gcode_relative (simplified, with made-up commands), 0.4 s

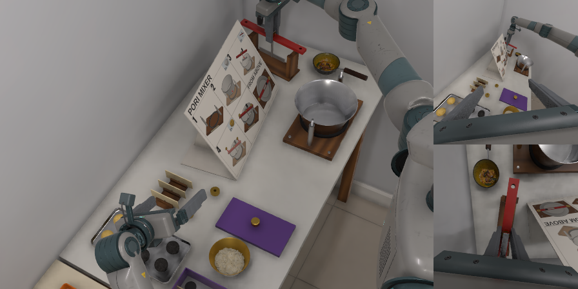R 532 -832 136, 0 0 -100, 43 91 0, 24. L 611 -14 333, -14 -84 -52, -92 -9 39, 128. Base. Camera 287 627 1448, 19 -58 -79, -97 -24 -5

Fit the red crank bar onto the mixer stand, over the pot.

T1 G91 G1 X-23.5 Y27.2 Z58.0 A0.3 B-0.3 C-14.1 S0.0
T2 G91 G1 X0.1 Y0.4 Z0.0
